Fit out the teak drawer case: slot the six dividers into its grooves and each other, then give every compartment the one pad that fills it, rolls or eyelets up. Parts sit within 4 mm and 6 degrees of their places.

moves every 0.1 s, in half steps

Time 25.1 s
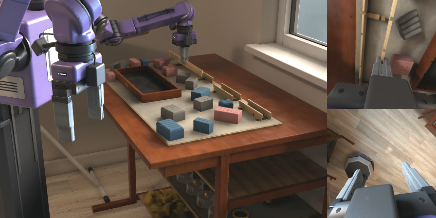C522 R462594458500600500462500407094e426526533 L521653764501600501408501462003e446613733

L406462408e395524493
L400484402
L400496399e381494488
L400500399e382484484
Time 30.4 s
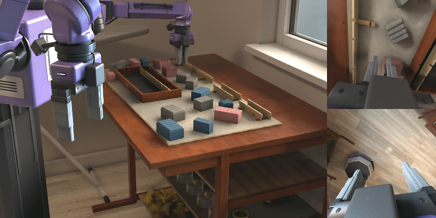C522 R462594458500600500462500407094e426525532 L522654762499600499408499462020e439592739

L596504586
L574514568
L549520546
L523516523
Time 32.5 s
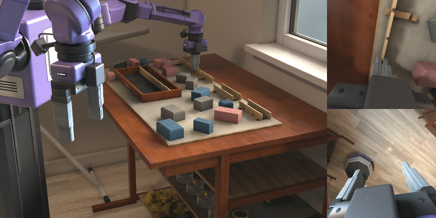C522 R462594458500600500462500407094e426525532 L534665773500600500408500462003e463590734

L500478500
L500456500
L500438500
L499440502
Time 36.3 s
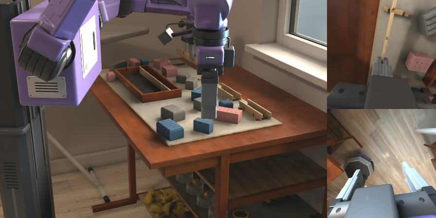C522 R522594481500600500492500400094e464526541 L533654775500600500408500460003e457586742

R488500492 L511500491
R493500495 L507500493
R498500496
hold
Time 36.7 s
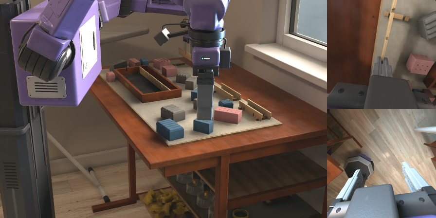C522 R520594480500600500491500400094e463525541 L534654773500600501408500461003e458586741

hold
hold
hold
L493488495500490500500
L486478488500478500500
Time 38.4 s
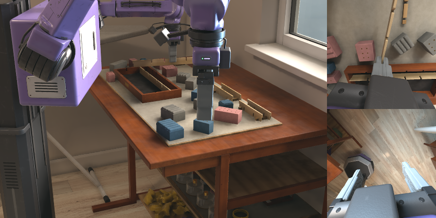C522 R520594480500600500491500400094e464525541 L508650752500600500522500403003e426592744

L446500458499420502500
L448500456499420502500
L448500456499420502500
L446500458499420502500
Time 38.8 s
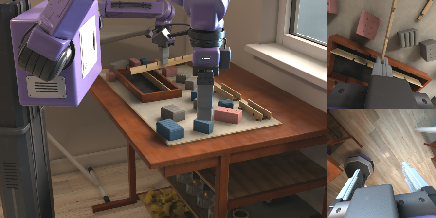C522 R520594480500600500491500400094e464525541 L499650745500600500566500425003e416591742

L448500459500420500500
L448500459498420499500
L448500459498420499500
L446500458497420501500
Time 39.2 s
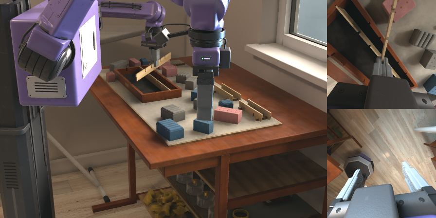C522 R520594480500600500491500400094e464525541 L490650737500600500594500465003e407589739

L446500458499418502500
L448500459499420502500
L448502459500420500500
L451506461500424500500e458482473
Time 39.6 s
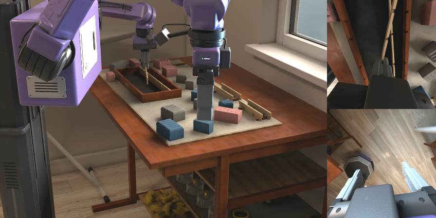C522 R520594480500600500491500400094e464525541 L480650730500600500599500514003e398584735

L461512468500440500500
L473518479499460502500
L486516488499478502500
L493510495
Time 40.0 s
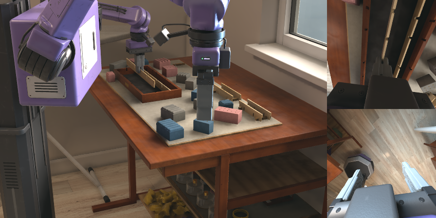C522 R520594480500600500491500400094e464525541 L476653726500600500593500538003e394583732

L497504498500496500500
hold
hold
hold
hold
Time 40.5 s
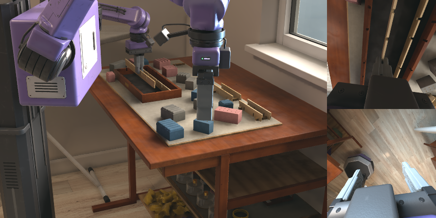C522 R520594480500600500491500400094e464525541 L475653726500600500592500539003e393583731

L501514503497500498500
L501526503495500497500
L500526507495500497500
L498516506
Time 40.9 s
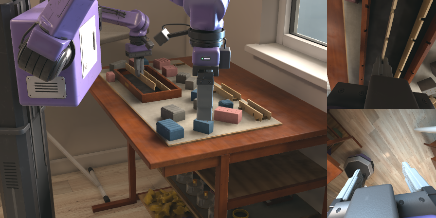C522 R520594480500600500491500400094e464525541 L476657727501600498592500539003e393584731

L498510506500500500500
L499512502503500502500
L500516500
L500520500503500502500
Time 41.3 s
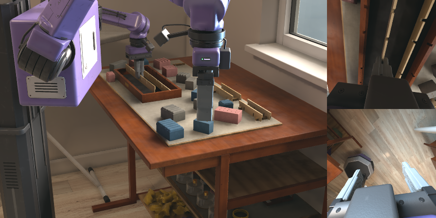C522 R520594480500600500491500400094e463525541 L475659727500600499592500539003e394584732

L500518500
L500514500
L502506501
L504504501
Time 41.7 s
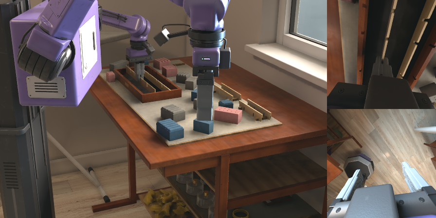C522 R520594480500600500491500400094e464525541 L476661727500600500592500538003e395584733

L508502503
L508502503
L508502503
L505502503
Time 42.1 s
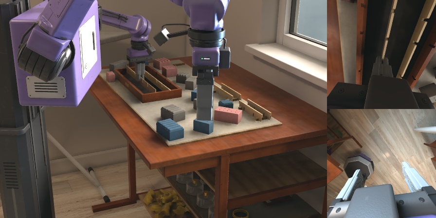C522 R520594480500600500491500400094e464525541 L476661727499600500592501538003e396584733

L503506502
L500510500
L500516500
L498516499e496510499
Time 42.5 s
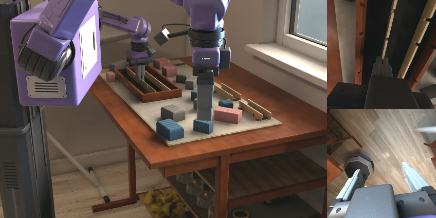C522 R520594480500600500491500400094e464525541 L476663727500600500592500538003e396584733

hold
hold
hold
L500502500500500500513
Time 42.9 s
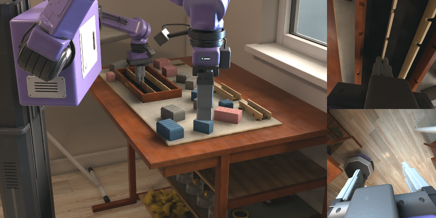C522 R520594480500600500491500400094e464525541 L476664727500600500592500538003e396586733

hold
hold
L500500500
L500496500
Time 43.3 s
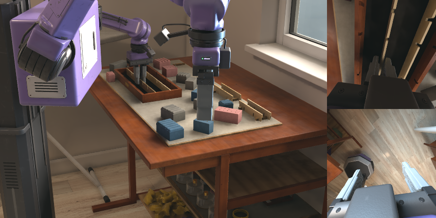C522 R520594480500600500491500400094e464525541 L476664727500600500592500538016e396586733

L500480500
L503462499500504500500
L519448494500520500500
L538448487500540500500
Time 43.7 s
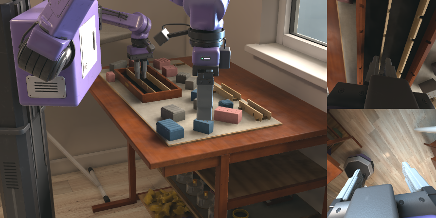C522 R520594480500600500491500400094e464525541 L478658727500600500595500532016e395584733

L559462482500560500500
L570482480500572500504
L574494481500576500500
L574500481500578500500
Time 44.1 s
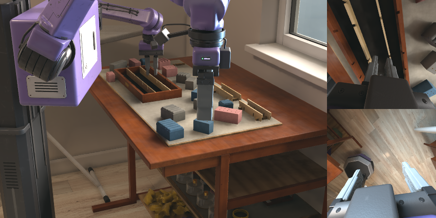C522 R520594480500600500491500400094e464525541 L490654723500600500599500490020e407585739

L572500480500578500500
L574500478500578500500
L574498478501576498500
L574498478499576497500
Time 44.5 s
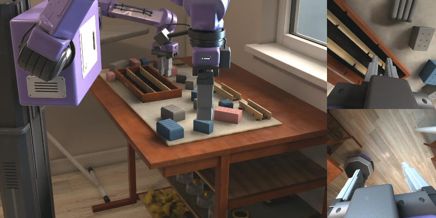C522 R520594480500600500491500400094e464525541 L503654720500600500583500445020e422587744

L572500480499576497500
L572500480500578500500
L574500478500578500500
L574498478500578500500
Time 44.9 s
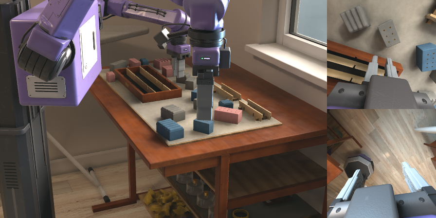C522 R520594480500600500491500400094e464525541 L516654716499600500548500412020e436588745

L572500480501578498500
L572498480499578497500
L572500480499576497500
L574498478498576499500
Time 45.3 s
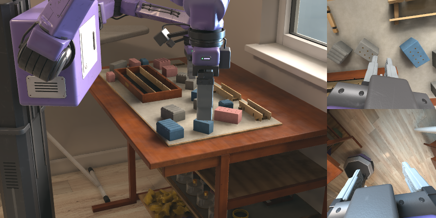C522 R520594480500600500491500400094e464525541 L529654712500600500503500400020e450587743

L574500478501576498500
L574498478501578498500
L572500480501578498500
L572498480501578498500
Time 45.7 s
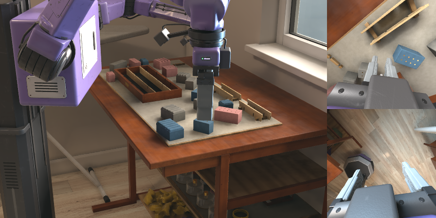C522 R520594480500600500491500400094e464525541 L542654709500600500456500410020e463586739

L572500480501578498500
L574500478501578498500
L571502479500576500500e562508463
L567504481500572500500
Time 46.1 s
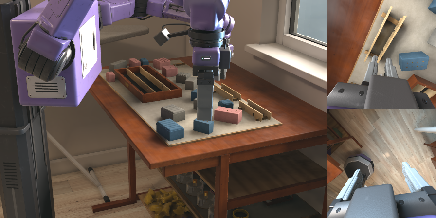C522 R520594480500600500491500400094e463525541 L555654705499600500420499440020e476586733

L552512485499556497500
L536516491499538497500
L518516495501520498500
L508508498
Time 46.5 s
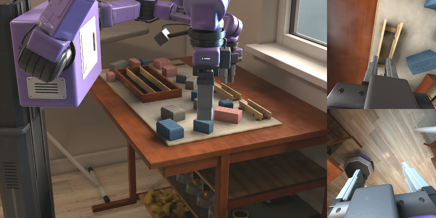C522 R520594480500600500491500400094e463526541 L561656703500600500408500460020e482587728

hold
hold
hold
L508516498500502500500
L517530497
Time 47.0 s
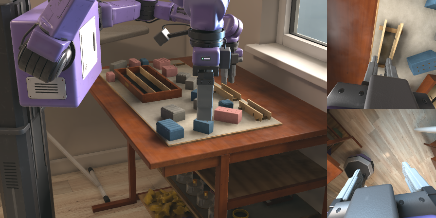C522 R520594480500600500491500400094e463526541 L562657703500600500408500461020e483588727

L517546497
L509546497
L503534499
hold
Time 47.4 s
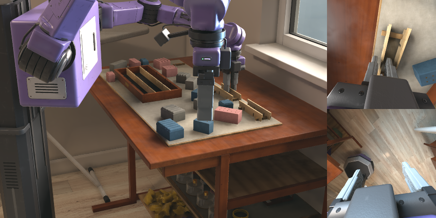C522 R520594480500600500491500400094e463526541 L564665703500600500408500461020e486590724

hold
L498500499500500500480
hold
L500500500
